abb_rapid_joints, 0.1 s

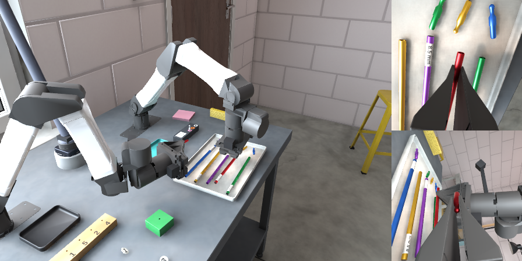R joints 40 33 131 -74 59 93, 352 107 107, 33 94 -1, 6 -1 100, 7. L joints 16 43 67 74 100 -76, 488 254 36, -2 18 -98, 100 -4 -3, 7. Camera 740 -556 581, -40 78 -49, 89 45 0
T_ROB_R: MoveAbsJ [40.0,33.0,131.5,-73.8,59.2,93.0], vmax, fine, tool0;
T_ROB_R: g_MoveTo 7.0;
T_ROB_L: MoveAbsJ [15.6,43.3,66.7,74.2,99.6,-76.5], vmax, fine, tool0;
T_ROB_L: g_MoveTo 7.4;

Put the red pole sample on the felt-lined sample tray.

T_ROB_R: g_MoveTo 0.0;
T_ROB_L: MoveAbsJ [15.5,43.2,60.7,79.6,98.6,-70.2], vmax, fine, tool0;
T_ROB_L: g_MoveTo 0.0;
